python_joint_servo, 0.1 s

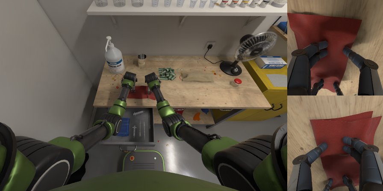R joints -18 27 67 -16 -58 -155, 668 -57 918, -2 0 -100, -100 5 2, 34, tips 0 -26 146, 12 25 147, -12 25 146. L joints -13 26 68 -10 -56 -164, 679 94 918, -2 0 -100, 100 0 -2, 35, tips 0 27 145, 12 -25 146, -12 -25 146. Torso joints 734. Base. Head 0 58. Camera 103 0 1725, 53 0 -85, 0 -100 0
right.servo_j([-0.314, 0.463, 1.177, -0.275, -1.009, -2.707])
right.gripper.move(0.034)
right.move_thumb(0.000, -0.026, 0.146)
right.move_index(0.012, 0.025, 0.147)
right.move_middle(-0.012, 0.025, 0.146)
left.servo_j([-0.234, 0.460, 1.183, -0.174, -0.978, -2.860])
left.gripper.move(0.035)
left.move_thumb(0.000, 0.027, 0.145)
left.move_index(0.012, -0.025, 0.146)
left.move_middle(-0.012, -0.025, 0.146)
torso.move(0.734)
base.move(0.000, 0.000, 0.000)
head.move(0.001, 1.013)

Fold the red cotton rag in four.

right.servo_j([-0.314, 0.468, 1.165, -0.275, -1.004, -2.706])
right.gripper.move(0.037)
right.move_thumb(0.000, -0.028, 0.146)
left.servo_j([-0.233, 0.466, 1.171, -0.174, -0.972, -2.860])
left.gripper.move(0.036)
left.move_thumb(0.000, 0.028, 0.146)
